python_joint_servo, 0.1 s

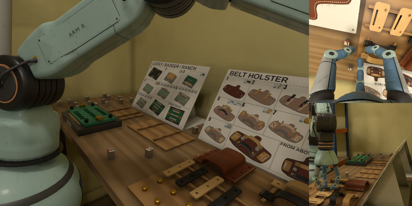R joints 53 47 59 4 67 -125, 370 -532 112, -2 -7 -100, 33 94 -7, 31, tips 0 -24 147, 20 12 146, -20 11 146. Torso joints 259. Base. Camera -66 -531 337, 59 76 -27, 80 -60 3
arm.servo_j([0.929, 0.821, 1.026, 0.067, 1.166, -2.179])
arm.gripper.move(0.031)
arm.move_thumb(0.000, -0.024, 0.147)
arm.move_index(0.020, 0.012, 0.146)
arm.move_middle(-0.020, 0.011, 0.146)
torso.move(0.259)
base.move(0.000, 0.000, 0.000)

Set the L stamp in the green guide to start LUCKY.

arm.servo_j([0.954, 1.007, 0.709, 0.057, 1.279, -2.292])
arm.move_index(0.021, 0.012, 0.147)
arm.move_middle(-0.021, 0.011, 0.146)
